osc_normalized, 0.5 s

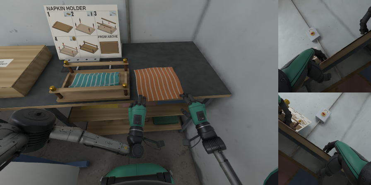R 439 -260 -21, 82 13 -55, 55 9 83, 70, tips 15 1 124, 23 87 126, 6 86 125, -10 40 66, -21 39 60. L 442 -46 -17, 84 -13 -52, -52 7 -85, 50, tips 15 -14 124, 24 -79 125, 6 -79 125, -10 -40 66, -22 -40 59. Base. Head -4 44. Camera 142 -5 470, 61 -5 -79, -7 -100 1

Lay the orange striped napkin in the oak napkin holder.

[0.125, 0.003, -0.015, 0.001, 0.006, 0.001, -0.57, 0.000, 0.000, 0.000, 0.006, 0.029, 0.002, 0.000, 0.036, 0.005, 0.000, 0.000, 0.000, 0.000, 0.000, 0.000, 0.000, 0.000, 0.000, 0.000, 0.000, 0.000, 0.27, 0.000, 0.000, 0.000, 0.000, 0.000, 0.000, 0.000, 0.000, 0.000, 0.000, 0.000, 0.000, 0.000, 0.000, 0.000, 0.000, 0.000, 0.000, 0.000, 0.000]
